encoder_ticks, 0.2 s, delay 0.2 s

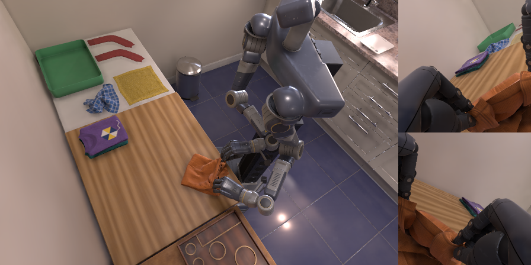R joints -77 23 -40 70 -56 -108 105, 202 195 901, 57 11 -81, 82 -4 57, 0, tips 15 39 125, 22 52 126, 4 51 125, -12 47 122, -27 49 110. L joints -5 -31 62 98 99 -90 -91, 249 315 901, 43 -39 -81, -72 40 -57, 0, tips 14 -38 126, 22 -51 126, 4 -49 125, -12 -47 122, -28 -49 109. Torso joints 657. Base. Camera 466 710 1945, -12 -54 -84, -99 7 10
1174,2310,1598,2841,1410,818,3248,0,15,39,125,22,52,126,4,51,125,-12,47,122,-27,49,110,1997,1695,2751,3159,3174,1020,1013,0,14,-38,126,22,-51,126,4,-49,125,-12,-47,122,-28,-49,109,657,0,0,2048

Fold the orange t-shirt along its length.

1154,2315,1595,2787,1412,822,3285,0,16,56,119,20,41,122,4,46,123,-12,48,122,-28,50,110,2001,1705,2748,3109,3186,1009,963,0,16,-59,119,20,-38,121,4,-45,123,-12,-47,122,-28,-49,109,657,0,0,2048
